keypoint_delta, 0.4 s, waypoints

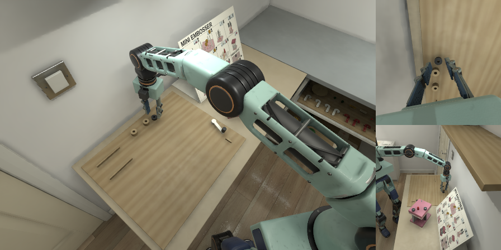R -120 684 523, 1 100 -1, 93 -1 -38, 43. Base. Camera 743, 4 83 56, 100 -4 0

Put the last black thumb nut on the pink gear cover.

R501529499498500501498501501 B500500500
